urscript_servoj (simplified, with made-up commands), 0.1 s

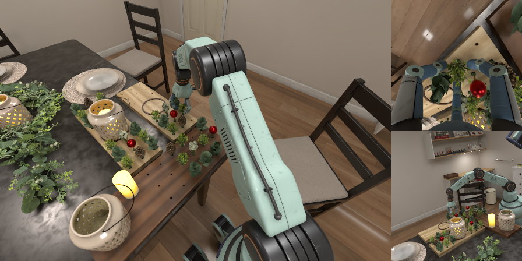R joints 23 44 67 8 58 -137, 567 -235 75, 5 3 -100, -34 94 1, 44, tips 0 -29 146, 27 15 146, -26 15 146. Torso joints 191. Base. Head -42 50. Camera 34 158 676, 48 -43 -76, -67 -74 0
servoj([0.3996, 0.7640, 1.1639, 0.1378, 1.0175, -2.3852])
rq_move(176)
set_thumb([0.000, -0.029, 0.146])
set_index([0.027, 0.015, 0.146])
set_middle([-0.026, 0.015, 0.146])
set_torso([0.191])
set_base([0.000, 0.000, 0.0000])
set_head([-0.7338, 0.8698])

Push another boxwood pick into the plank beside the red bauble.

servoj([0.4002, 0.7580, 1.1636, 0.1377, 1.0246, -2.3846])
rq_move(169)
set_thumb([0.000, -0.033, 0.146])
set_index([0.030, 0.017, 0.146])
set_middle([-0.028, 0.016, 0.146])
